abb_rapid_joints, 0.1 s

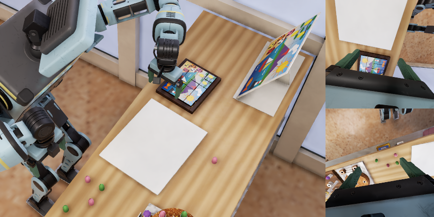R joints 152 58 -91 127 -60 101 -109, 357 -244 224, 0 0 -100, 0 100 0, 110. L joints 140 53 -95 112 -74 96 -33, 458 253 160, -1 0 -100, -100 4 1, 110. Torso joints 381. Base. Camera 1023 -700 1579, -29 50 -81, 82 57 5
T_ROB_R: MoveAbsJ [152.0,58.3,-91.3,127.1,-59.5,100.5,-108.6], vmax, fine, tool0;
T_ROB_R: g_MoveTo 110.0;
T_ROB_L: MoveAbsJ [139.6,53.1,-95.1,111.8,-73.5,96.2,-33.0], vmax, fine, tool0;
T_ROB_L: g_MoveTo 109.8;
Set_torso [380.7];
Set_base [0.0,0.0,0.0];

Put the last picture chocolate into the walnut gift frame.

Stop;
